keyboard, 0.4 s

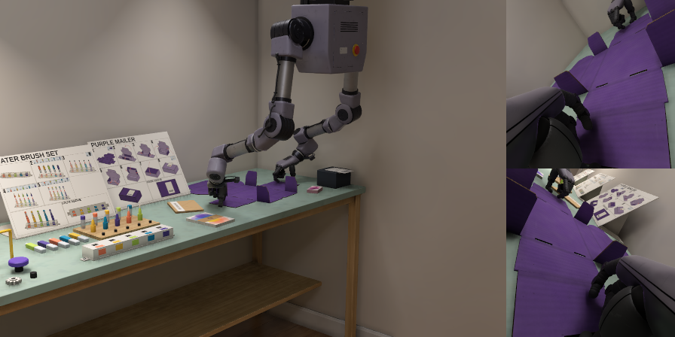R 140 690 3127, -18 98 -6, -91 -19 -36, 25, tips 15 19 108, 23 75 110, 5 43 74, -11 40 66, -27 38 60. L -128 690 2731, 0 98 19, 2 19 -98, 26, tips 15 -18 108, 23 -74 109, 5 -44 74, -11 -40 66, -27 -38 60. Base. Camera 693, 0 19 98, 100 0 0

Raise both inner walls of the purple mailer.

R> a3 r9 s6 q1 L> d4 r8 w5 e1 thumb 1 0 1
